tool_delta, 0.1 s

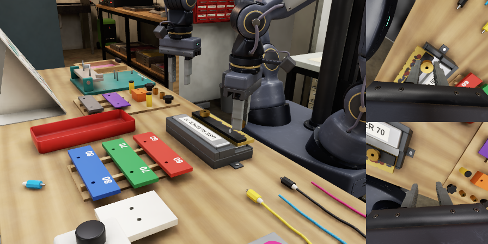R -6 269 939, 0 100 0, -86 0 51, 38. L 133 297 693, 0 100 1, -49 0 -87, 26. Base. Camera 1243, 0 40 92, 100 -1 0

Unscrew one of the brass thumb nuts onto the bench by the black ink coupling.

R503495501 L507504499500500511474 B500500500
